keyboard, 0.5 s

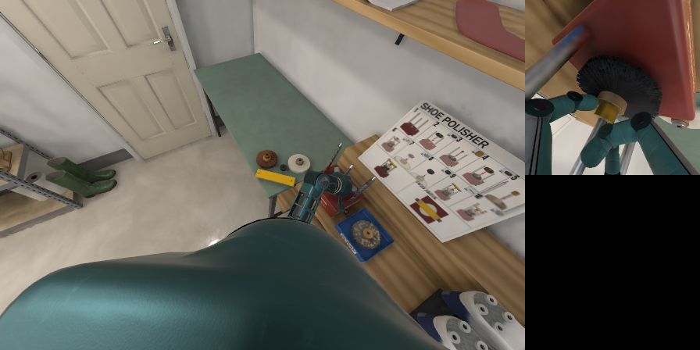R 334 670 370, 41 73 54, -85 10 51, 39, tips 0 -30 145, -18 -11 99, -27 16 152. Camera 800, 0 86 51, 100 0 0

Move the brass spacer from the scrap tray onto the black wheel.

> a47 r30 s21 k2 q4 z31 thumb 0 -34 8 index 47 27 54 middle -1 1 0
